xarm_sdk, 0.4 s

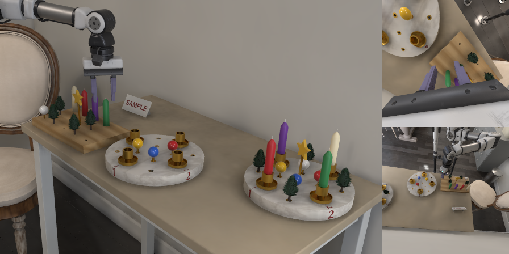R 629 -107 152, 1 -2 -100, -78 62 -2, 42. Base. Camera -251 -1058 575, 76 54 -37, 59 -80 5
arm.set_servo_cartesian([628.6, -106.8, 152.3, -179.1, -0.5, -128.7])
arm.set_gripper_position(325)
base.move(0.0, 0.0, 0.0)

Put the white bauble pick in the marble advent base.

arm.set_servo_cartesian([616.5, -7.5, 168.9, -179.6, 0.0, -132.8])
